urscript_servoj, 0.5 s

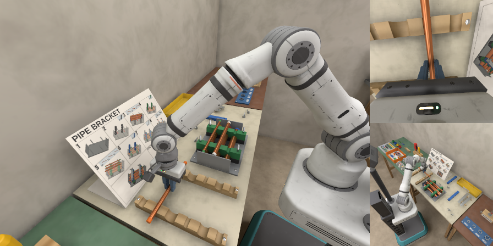R joints -44 41 91 0 47 -60, 489 408 35, 1 1 -100, 97 24 1, 15. Torso joints 491. Base. Camera 185 661 558, 55 -63 -54, -77 -64 -4
servoj([-0.7610, 0.7149, 1.5917, -0.0026, 0.8251, -1.0542])
rq_move(221)
set_torso([0.491])
set_base([0.000, 0.000, 0.0000])

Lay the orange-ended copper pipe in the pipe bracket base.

servoj([-0.7617, 0.6728, 1.5744, -0.0037, 0.8875, -1.0532])
rq_move(254)
